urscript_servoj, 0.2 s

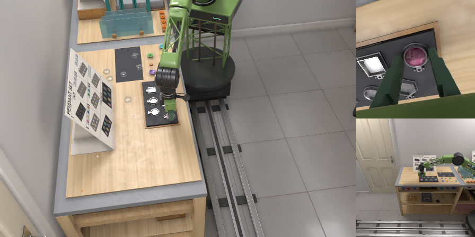R joints -11 59 58 0 63 71, 1088 198 31, 0 1 -100, 87 49 0, 42. Torso joints 603. Base. Camera 2161 704 1359, -61 -26 -75, -37 93 -3
servoj([-0.1888, 1.0291, 1.0120, 0.0059, 1.0997, 1.2415])
rq_move(152)
set_torso([0.603])
set_base([0.000, 0.000, 0.0000])

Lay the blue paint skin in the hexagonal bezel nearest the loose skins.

servoj([-0.1890, 1.0155, 1.0128, 0.0059, 1.1125, 1.2417])
rq_move(138)
